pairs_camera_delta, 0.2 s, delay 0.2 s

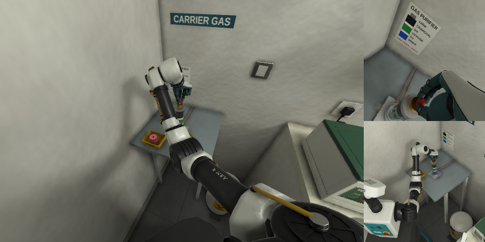R -10 -110 698, -1 74 67, 42 -60 68, 7, tips 15 34 124, 24 58 126, 6 56 125, -10 43 56, -22 42 51. Base. Head -25 40. Camera 618, 1 -74 -67

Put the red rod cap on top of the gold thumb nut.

position x=+0 y=+2 z=+2 rotation rx=+0.0 ry=+0.1 rz=+0.0 grip=-7 thumb thumb_x=+3 thumb_y=+24 thumb_z=-10 index index_x=-3 index_y=-14 index_z=-6 middle middle_x=-1 middle_y=-9 middle_z=-4 ring ring_x=+0 ring_y=+0 ring_z=+0 little little_x=+1 little_y=-1 little_z=+1 | base forward=+0 left=+0 turn_left=+0.0 | head pan=+0.1 tilt=+0.0
